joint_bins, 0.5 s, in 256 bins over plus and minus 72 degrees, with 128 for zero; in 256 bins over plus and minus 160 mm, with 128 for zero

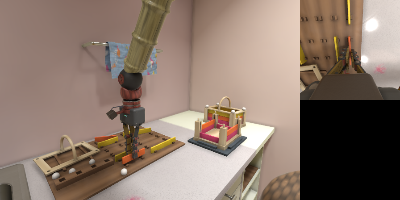R joints -3 20 37 89 -1 34 87, 592 31 49, 0 -1 -100, -99 -11 0, 5. Torso joints 329. Base. Camera 115 313 351, 78 -60 -18, -61 -79 -1

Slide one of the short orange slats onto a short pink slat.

140 115 124 135 129 138 88 0 128 128 128 128
